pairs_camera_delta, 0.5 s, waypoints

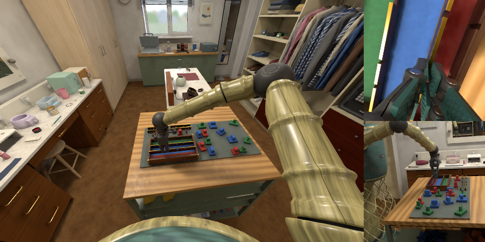R -107 175 793, 0 77 64, 13 64 -76, 4. Base. Camera 720, 0 -77 -63

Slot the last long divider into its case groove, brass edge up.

position x=-1 y=+18 z=+15 grip=-4 | base forward=+1 left=+0 turn_left=-0.1
